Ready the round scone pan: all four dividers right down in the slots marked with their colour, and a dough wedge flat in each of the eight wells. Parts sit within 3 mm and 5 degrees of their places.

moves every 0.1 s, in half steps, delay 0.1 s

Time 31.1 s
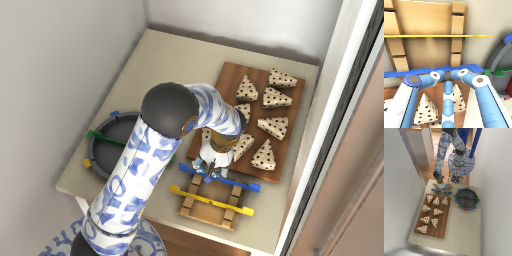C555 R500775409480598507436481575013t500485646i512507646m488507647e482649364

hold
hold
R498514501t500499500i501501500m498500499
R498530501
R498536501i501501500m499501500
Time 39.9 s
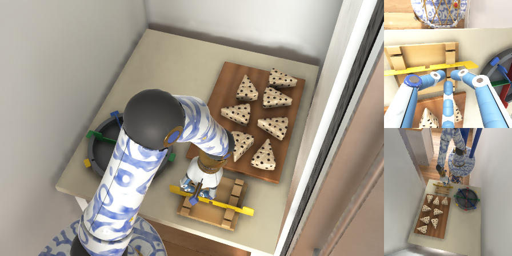C555 R493773391480598507437481575013t500486646i512507647m488508646e478643355

hold
hold
hold
R500514500t500498500i502501500m498500500e503506512
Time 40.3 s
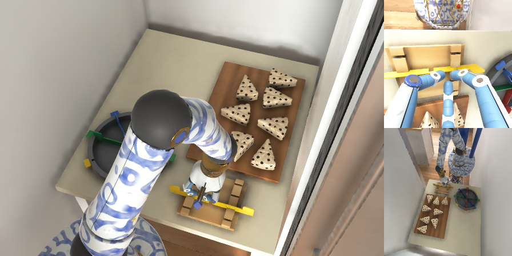C555 R493775391480598507436482575013t500486646i512507647m488508646e479643355

R500530500
R500536500i501501500
R500534500
R502528499
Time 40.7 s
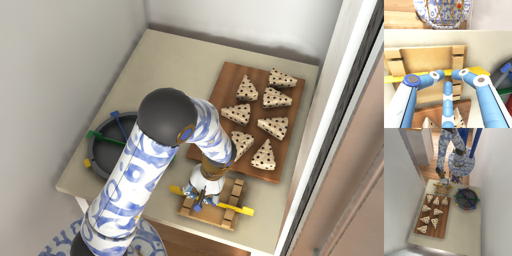C555 R493780391480598506436482575016t500484646i514508647m486508646e482646359

R502520499
R500510500502500499500
hold
hold
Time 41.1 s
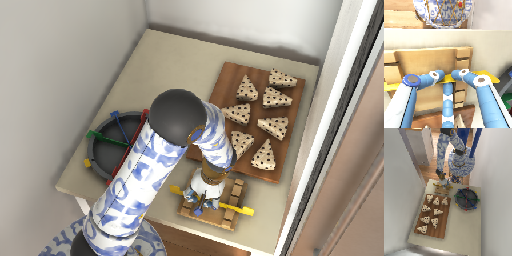C555 R493785391480598507436482575016t500484646i514508647m486508646e485649360

hold
R500500500t500504500i496497500m504498500
hold
Rt500504500i496497500m504498500
Rt500504500i495497500m504498500
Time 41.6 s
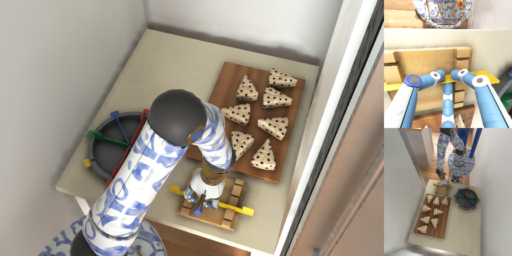C555 R493785391481598507436482575011t500487646i511506647m488507647e485649360

Rt500504500i495498500m504498500
Rt500504500i495497500m501500500
Rt500504498i493496496m507496496
Rt500515491i479488484m521488485
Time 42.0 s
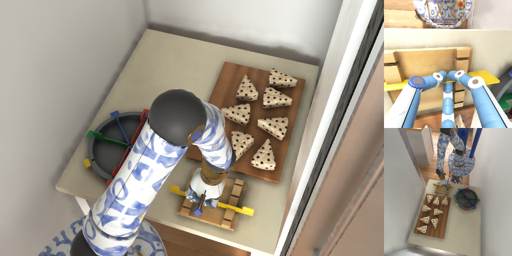C555 R493784391481598507436482575004t500490647i508504648m490506647e485649360

Rt500525482i469483470m533481471
Rt500527480i466482466m535480466
R500492500m535480467
R500476500
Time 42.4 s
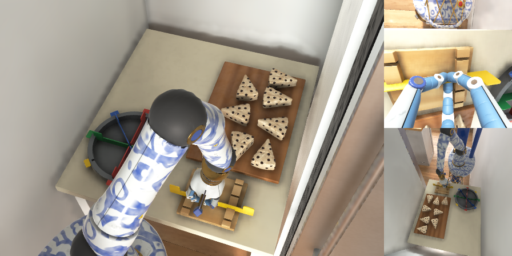C555 R493784391481598507436482575000t500493645i505502645m492505646e485648360

R500458500
R499444498
R485438510500494500500
R458442530500484500500
